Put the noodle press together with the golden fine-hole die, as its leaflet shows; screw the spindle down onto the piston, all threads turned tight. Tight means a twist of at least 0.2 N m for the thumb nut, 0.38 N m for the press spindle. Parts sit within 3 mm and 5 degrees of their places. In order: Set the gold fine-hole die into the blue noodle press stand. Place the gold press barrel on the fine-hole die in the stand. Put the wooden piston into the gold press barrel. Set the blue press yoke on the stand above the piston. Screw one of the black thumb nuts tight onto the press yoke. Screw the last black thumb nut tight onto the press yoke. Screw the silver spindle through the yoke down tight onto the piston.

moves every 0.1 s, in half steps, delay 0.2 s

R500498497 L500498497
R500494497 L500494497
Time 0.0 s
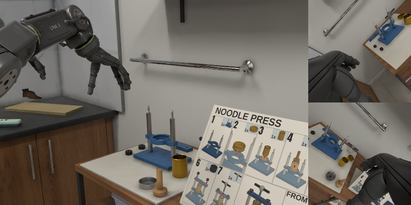C513 R466546493500600500582500557081t513490603i518589604m503590605r489590602l476588586e425519409 L389547566500600500418500443081t513510603i518411604m503410605r489410602l476412586e300531559

R498484499e502486501 L498484499e502484501
R498468499e502468501 L498468499e500468500
R497452498e502452501 L498452499e502452501
R498438496e500446503 L498438496e503444500
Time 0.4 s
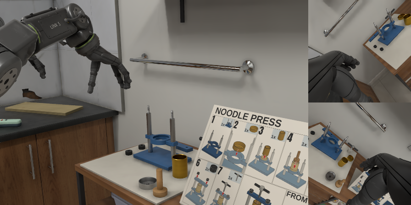C513 R466543493500600500582500557081t513490603i518589604m503590605r489590602l476588586e425517409 L389544566500600500418500443081t513510603i518411604m503410605r489410602l476412586e300529558

R498434496e499444504 L498434496e504442498
R500438497e499446504 L500438497e504444498
R498446499e500448503 L498444499e503448500
R498446499e500450503 L498446499e502448501
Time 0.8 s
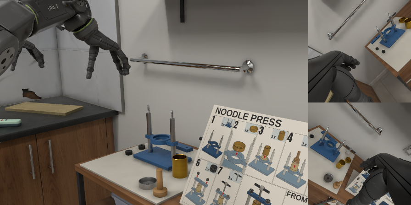C513 R466534493500600500582500557081t513490603i518589604m503590605r489590602l476588586e425510409 L389535565500600500418500443081t513510603i518411604m503410605r489410602l476412586e300522558

R498448499e502450501 L498448499e502448501
R500446497e502448501 L500448497e502448501
R500450497e502448501 L500448497e502448501
R500450497e502448501 L500450497e500448500
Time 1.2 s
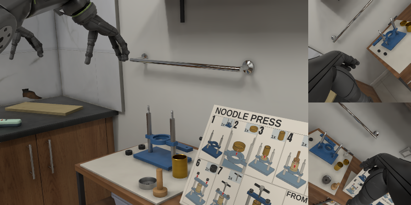C513 R466525493500600500582500557081t513490603i518589604m503590605r489590602l476588586e425501409 L389526566500600500418500443081t513510603i518411604m503410605r489410602l476412586e300512558

R498458499e501450498 L498458499e498452503
R498470499e501462498 L497470498e498464503
hold
L500496497
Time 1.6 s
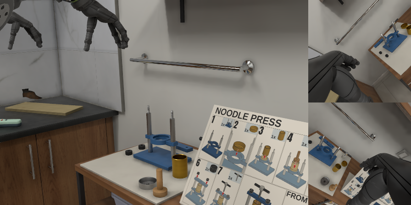C513 R466517493500600500582500557081t513490603i518589604m503590605r489590602l476588586e425492409 L389518566500600500418500443081t513510603i518411604m503410605r489410602l476412586e300504558

R500498497
L500498497
hold
hold
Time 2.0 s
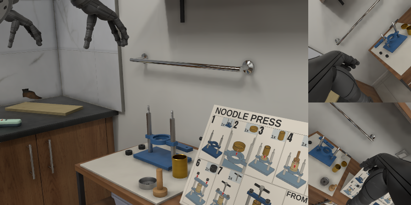C513 R466516493500600500582500557081t513490603i518589604m503590605r489590602l476588586e425489409 L389517566500600500418500443081t513510603i518411604m503410605r489410602l476412586e300501559

B503499497
B511497490
B523493479
B535489467
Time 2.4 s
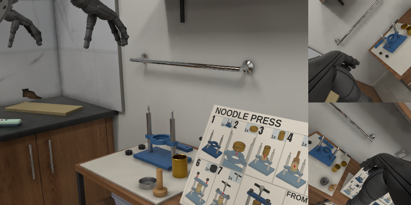C513 R467515492500600500583500556081t513490603i518589604m503590605r489590602l476588586e427489409 L391516565501600500417500444081t513510603i518411604m503410605r489410602l476412586e303501560

B545486458
B551484453
B554482450
B553482450
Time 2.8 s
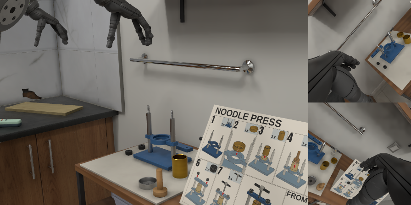C513 R490516482500600500589500546081t513490603i518589604m503590605r489590602l476588586e439489404 L422517564500600500412500453081t513510603i518411604m503410605r489410602l476412586e333501568

B550484453
B543487460
B534490468
B523493479
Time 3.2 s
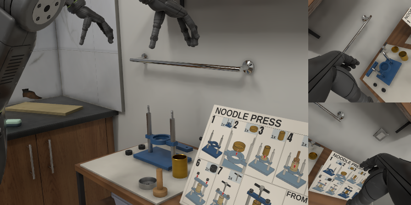C513 R512516469499600500594501535081t513490603i518589604m503590605r489590602l476588586e450489398 L455517558500600500407500464081t513510603i518411604m503410605r489410602l476412586e362501572

B510497490
hold
hold
hold
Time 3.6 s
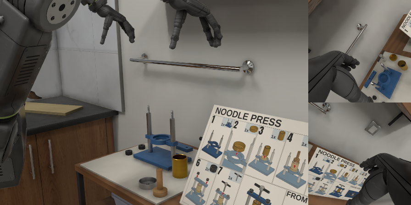C513 R521516462499600500595501530081t513490603i518589604m503590605r489590602l476588586e456489393 L469517554500600500405500470081t513510603i518411604m503410605r489410602l476412586e380501574

hold
hold
hold
hold
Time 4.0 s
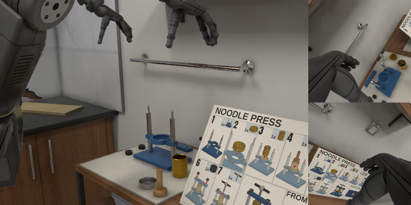C513 R520516462500600500595500530081t513490603i518589604m503590605r489590602l476588586e456489394 L467517554500600500405500469081t513510603i518411604m503410605r489410602l476412586e380501574

hold
hold
hold
hold
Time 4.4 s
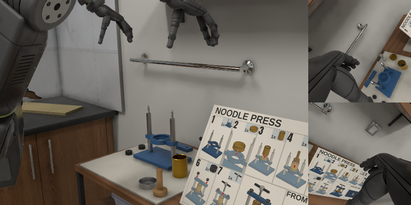C513 R520516462500600500595500530081t513490603i518589604m503590605r489590602l476588586e456489394 L467517554500600500405500469081t513510603i518411604m503410605r489410602l476412586e380501574

hold
hold
Li501500500r500506501l500501500
Lm501500500r500528499l501515506
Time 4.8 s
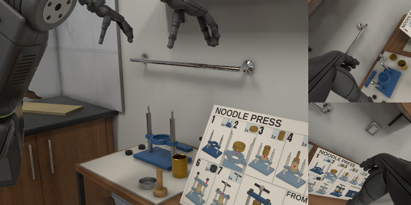C513 R520516462500600500595500530081t513490603i518589604m503590605r489590602l476588586e456489394 L467517554500600500405500469081t513510603i518411604m503410605r489410602l476412586e380501574

Li502500500r501552479l504541500
Lm502500500r502548457l506552479
Lr500527459l504537462
Lr500504476l501514465
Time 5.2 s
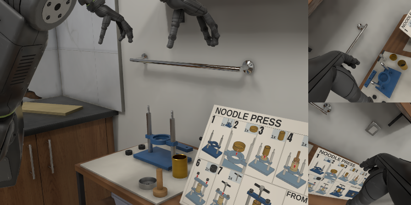C513 R520516462500600500595500530081t513490603i518589604m503590605r489590602l476588586e456489394 L467517554500600500405500469081t513510603i519411604m504410605r491453592l479442591e380501574

Lr501499491l500500483
Ll500500495
L508504496t500495501i500504501m500505500r501500497l501500498
L528516492t500492502i500506502m500504501l501500498e527500502
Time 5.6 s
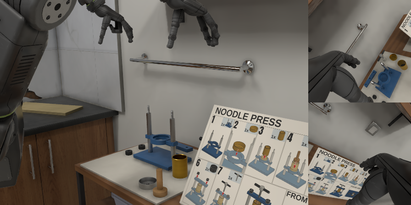C513 R520516462500600500595500530081t513490603i518589604m503590605r489590602l476588586e456489394 L467517554500600500405500469081t513511603i520411604m505410605r491466557l482467552e380501574

L556536489t500499500i500503501m500501500r500500499e552500502
L588560482502498501500t500499500i500501500m500501500
L610582478t500501500
L617598476504496501500m500502500
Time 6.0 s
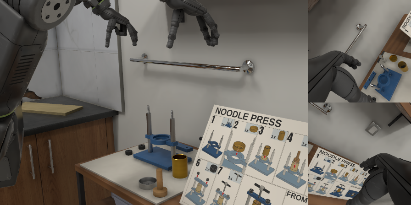C513 R520516462500600500595500530081t513490603i518589604m503590605r489590602l476588586e456489394 L476522553499600500405499469079t513506604i520416606m505414606r492466555l482467550e387501574

L614606478504496499500e605512485
L607614480504494499500
L605618481503494499500
L605618481504492499500e613542482
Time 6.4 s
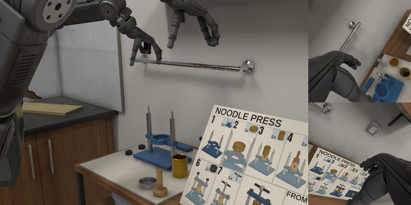C513 R520516462500600500595500530081t513490603i518589604m503590605r489590602l476588586e456489394 L493537549498600502406499467078t513506605i520415605m505415605r492466555l482467550e400501571

L609614482e618548473
L617606481504494499500
L621604482503494497500
L617606483505494497500
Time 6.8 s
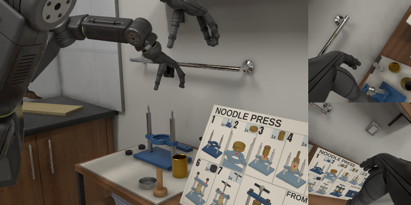C513 R520516462500600500595500530081t513490603i518589604m503590605r489590602l476588586e456489394 L512557546497600504407498463078t513506605i520415605m505415606r492466555l482467550e419507567

L606614484
L586628488503496499500
L566640490
L546650494
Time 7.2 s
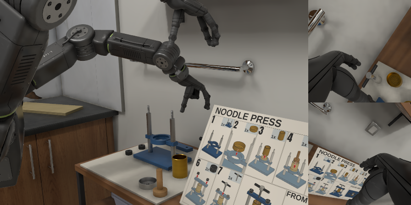C513 R520516462500600500595500530081t513490603i518589604m503590605r489590602l476588586e456489394 L534579543496600506408499460078t513506605i520415605m505415606r492466555l482467550e442521556

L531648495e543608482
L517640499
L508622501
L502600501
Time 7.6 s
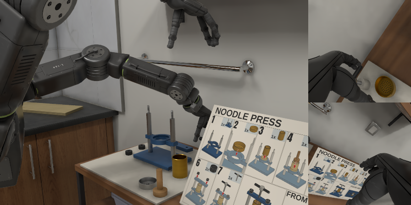C513 R520516462500600500595500530081t513490603i518589604m503590605r489590602l476588586e456489393 L540601542496600506409499460078t513506605i520415605m505415606r492466555l482467550e450534552

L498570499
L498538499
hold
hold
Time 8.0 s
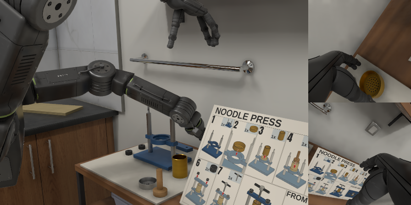C513 R520516462500600500595500530081t513490603i518589604m503590605r489590602l476588586e456489393 L541618542497600506409499460078t513506605i520415605m505415606r492466555l482467550e453547551

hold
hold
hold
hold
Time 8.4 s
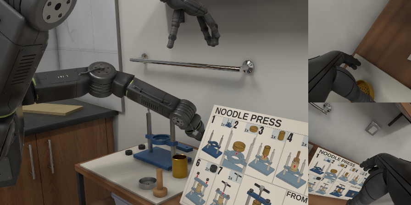C513 R520516462500600500595500530081t513490603i518589604m503590605r489590602l476588586e456489393 L541619542497600506409500460078t513506605i520415605m505415606r492466555l482467550e453548550

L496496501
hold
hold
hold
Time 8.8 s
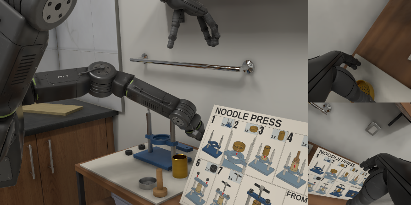C513 R520516462500600500595500530081t513490603i518589604m503590605r489590602l476588586e456489393 L541619542497600506409500460078t513506605i520415605m505415606r492466555l482467550e453548550

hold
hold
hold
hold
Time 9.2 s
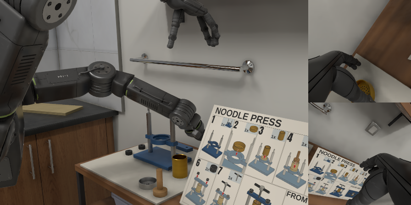C513 R520516462500600500595500530081t513490603i518589604m503590605r489590602l476588586e456489393 L541619542497600506409500460078t513506605i520415605m505415606r492466555l482467550e453548551

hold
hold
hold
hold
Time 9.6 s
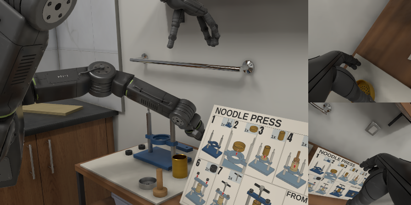C513 R520516462500600500595500530081t513490603i518589604m503590605r489590602l476588586e456489393 L541619542497600506409500460078t513506605i520415605m505415606r492466555l482467550e453548551

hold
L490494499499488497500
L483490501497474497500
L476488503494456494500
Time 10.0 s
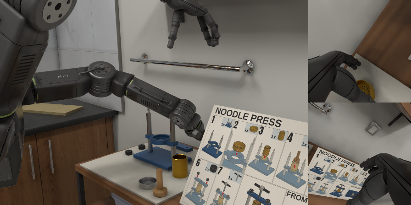C513 R520516462500600500595500530081t513490603i518589604m503590605r489590602l476588586e456489393 L541619542497600506409500458078t513506605i520415605m505415606r492466555l482467550e453547551

L472486504492444493500e499484496
L471486505490436493500e506486489
L473488506492432493500
L477490507494432492500
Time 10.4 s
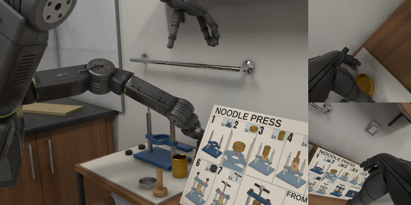C513 R520516462500600500595500530081t513490603i518589604m503590605r489590602l476588586e456489393 L537617543500600501422501437078t513506605i520415605m505415606r492466555l482467550e452545551

L482494511496432492500
L491494516496432494500
L500494521497434495500
L507496523499442497500
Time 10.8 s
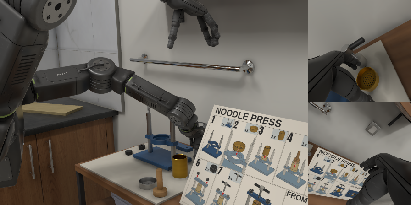C513 R520516462500600500595500530081t513490603i518589604m503590605r489590602l476588586e456489394 L534616544504600498454500411078t513506605i520415605m505415606r492466555l482467550e453544549

L512502523501454498500
L510514516501470498500
L503520509501484498500
L499518504
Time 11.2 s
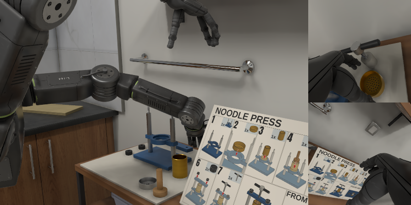C513 R520516462500600500595500530081t513490603i518589604m503590605r489590602l476588586e456489394 L536616548507600499487500401078t513506605i520415605m505415606r492466555l482467550e457551539

hold
hold
hold
L498510499502500501500t500498500i500503500m500502500
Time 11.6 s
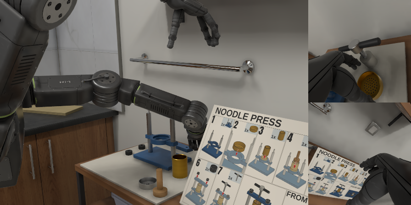C513 R520516462500600500595500530081t513490603i518589604m503590605r489590602l476588586e456489393 L536619549507600499490500401078t513506605i520415605m505415606r492466555l482467550e458553538

L498520499t500496500i500505500m500504500
L496528499t500496500i500505500m500504500
L496526499t500496500i500504500m500504500
L496518499t500496500i500505500m500505500
Lt500496500i500505500m500505500
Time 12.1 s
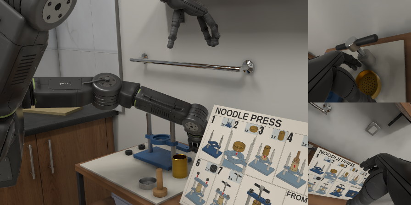C513 R520516462500600500595500530081t513490603i518589604m503590605r489590602l476588586e456489393 L537621549507600500490500401070t513502605i520420605m505419605r492466555l482467550e458556536

Lt500496500i500505500m500505500
Lt500496500i500505500m500505500
Li500505500m500505500
Lt500497500i500505500m500505500
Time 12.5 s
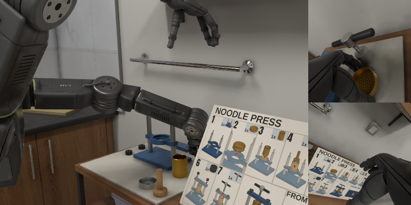C513 R520516462500600500595500530081t513490603i518589604m503590605r489590602l476588586e456489393 L537624549507600500490501401059t513497605i520427605m505425605r492466555l482467550e458558535

Lt499500500i500499500m500505500
Li500501500m500501500
L496494501t500490500i500504500m500503499r500500499l500500499
L496488501t501480498i499509499m500507498r500500497l500500498
L492472499500504500500t502476498i499511499m500511498
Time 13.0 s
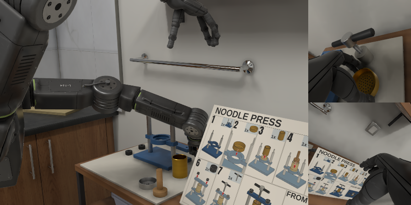C513 R520516462500600500595500530081t513490603i518589604m503590605r489590602l476588586e456489393 L537624548507600500490501401055t512497605i520429605m505429606r492466555l482467550e458558535

L487452500500508500500i499511499m500511498l501500498
L477420512500522500500t502477497i499513499m500513498r500500498l501500498e477422564
L467394525500536500500r500500498
L467384557500548500500r500500498l500500498
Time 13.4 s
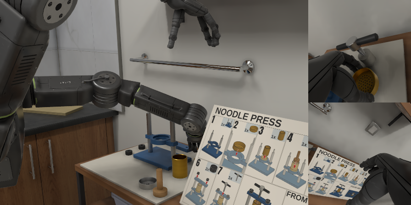C513 R520516462500600500595500530081t513490603i518589604m503590605r489590602l476588586e456489393 L536619548507600500487501401051t513494605i520430605m505430605r492466552l483467547e458554538

L471390583497554501500
L474406607497558501500r500500498l500500498
L467422611499562502500e412462598
L443448593500564500500e399472598
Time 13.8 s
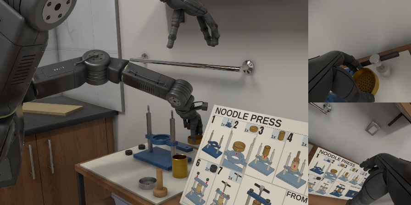C513 R520516462500600500595500530081t513490603i518589604m503590605r489590602l476588586e456489393 L531601558506600498460500408051t513494605i520431605m505430605r492466550l482467545e449538555

L417472564500564500500r500499499l500499499
L389498525500562500500
L377516498500558500500
L387528481498546499500t500476496r499499499l500499499e390512561
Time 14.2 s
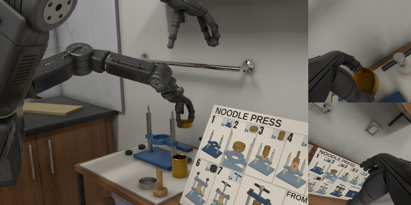C513 R520516462500600500595500530081t513490603i518589604m503590605r489590602l476588586e456489394 L521593573505600496429500430051t513494605i520431606m505430606r492466549l482466544e432532573

L409532475498534499500e420514540
L443530480497520501500e457520522
L471526486499510502500e479520512
L489516494t502476497r500499499e496516505
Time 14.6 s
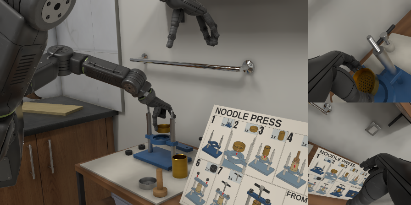C513 R520516462500600500595500530081t513490603i518589604m503590605r489590602l476588586e456489394 L503597571504600494413501451051t513494604i520431606m505430606r491465548l482465543e412534585

hold
L499500497
hold
hold
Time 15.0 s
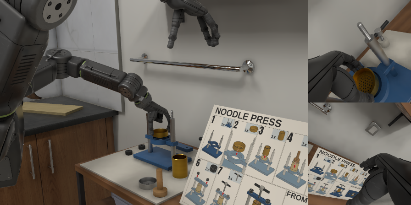C513 R520516462500600500595500530081t513490603i518589604m503590605r489590602l476588586e456489394 L501600570503600494411500453051t513494604i520431606m505430606r491464547l482465543e409537587

hold
hold
L499498497
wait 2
L499500496
L501504496
L501506496
L501508496
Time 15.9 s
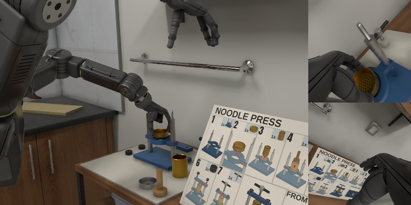C513 R520516462500600500595500530081t513490603i518589604m503590605r489590602l476588586e456489394 L501600570503600494412500453051t513494604i520431606m505430606r491464547l482465543e409537587

L499508497
L499510497
L498508499
L499508497
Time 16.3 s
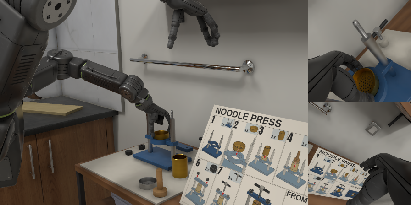C513 R520516462500600500595500530081t513490603i518589604m503590605r489590602l476588586e456489394 L502602570503600494412500453051t513494604i520431606m505430606r491464547l482465543e410538587

L499506497
hold
L498498499
hold
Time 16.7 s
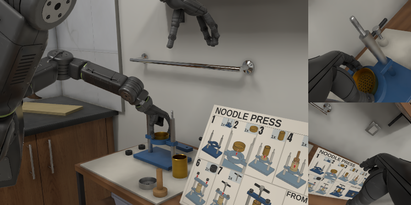C513 R520516462500600500595500530081t513490603i518589604m503590605r489590602l476588586e456489394 L502603570504600494412501453051t513494604i520431606m505430605r491464547l482465543e411538587

hold
hold
hold
hold
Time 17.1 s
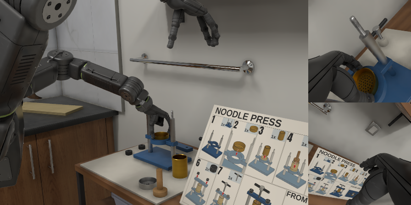C513 R520516462500600500595500530081t513490603i518589604m503590605r489590602l476588586e456489394 L502603570503600494412500453051t513494604i520431606m505430605r491464547l482465543e410538587

Lt501484499i499508499m500508499
L497498497500498500500t500496500i500502500m500502500
Lt500501500i500499500m500499500
L499496497500502500500t500501500i500498500m500498500
L499480497t500501500i500498500m500498500
L502458494t500502500i500498500m500498500
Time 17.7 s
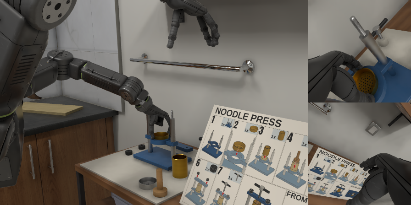C513 R520516462500600500595500530081t513490603i518589604m503590605r489590602l476588586e456489394 L501603570504600494412500453053t513496604i520430606m505430606r491464547l482465543e410538587

L514428483502502501500t500506500i500493500m500493500r500500501l500500501
L529408469504502501500t500506500i500491500m500491500r500503503l501502502
L544404443506504502500r500502505l500502504e551448466
L551412418508506502500i500496500r500501503l500501503
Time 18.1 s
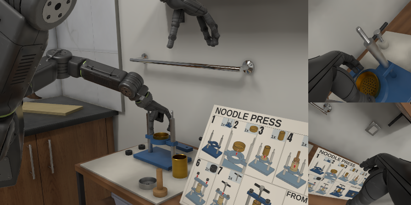C513 R520516462500600500595500530081t513490603i518589604m503590605r489590602l476588586e456489394 L503596569503600495411500454063t513500605i520425606m505424606r491464547l482465543e411535586

L549440392509506505500r500500502l500500502
L539476378507506504500r500500502l500499503
L528524379e578490445
L522564392502504501500t500499500r500500502l500500501e575510448
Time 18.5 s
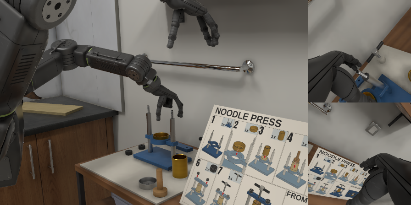C513 R520516462500600500595500530081t513490603i518589604m503590605r489590602l476588586e456489394 L510583557501600498410501457072t513503604i520419606m505419606r492466551l482467547e420528580

L515596419r500500502l501500501e565530460
L509610444e553544471
L503600470r500500502
L500578485l500501501
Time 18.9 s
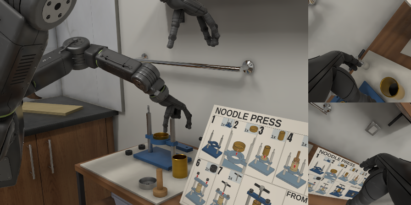C513 R520516462500600500595500530081t513490603i518589604m503590605r489590602l476588586e456489394 L515591538500600501409500459071t513502604i520419606m505419606r492466554l482466549e432528571

L499544497
L498518499
hold
hold
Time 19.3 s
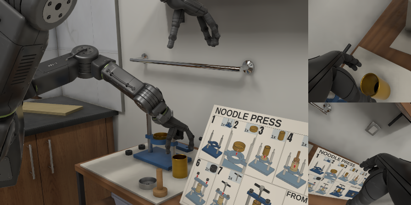C513 R520516462500600500595500530081t513490603i518589604m503590605r489590602l476588586e456489394 L516606534500600500409500459071t513502604i520419606m505419606r492467556l482467550e438535568

L497516501t500497500i500502500m500502500
L497532503t500495500i500504500m500505500
L497542503t500495500
L499538502t500495500i500503500m500505500
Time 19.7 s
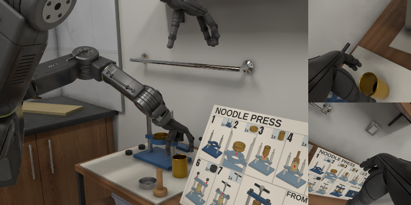C513 R520516462500600500595500530081t513490603i518589604m503590605r489590602l476588586e456489394 L516609534500600500409500459066t513500605i520421606m505421606r492467556l482467550e438537569

L498526499t500495500i500504500m500505500
L498514499t500495500m500505500
Lt499495500i500504500m500505500
Lt499496500i500503500m500505500
